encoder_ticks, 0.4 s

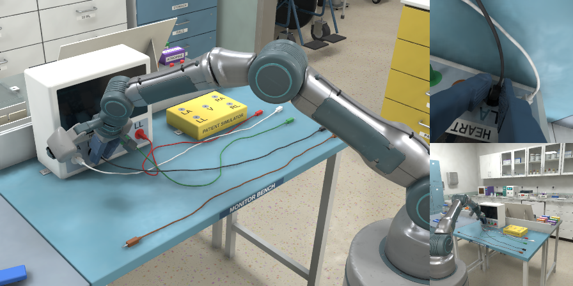R joints -45 53 61 -21 40 39, 645 545 49, 47 16 -87, -33 94 -1, 17. Torso joints 48. Base. Camera -559 832 805, 76 -40 -50, -45 -89 3
1531,2652,2745,1814,2504,2491,17,48,0,0,2048

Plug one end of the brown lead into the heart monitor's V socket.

1528,2591,2806,1844,2492,2439,17,49,0,0,2048
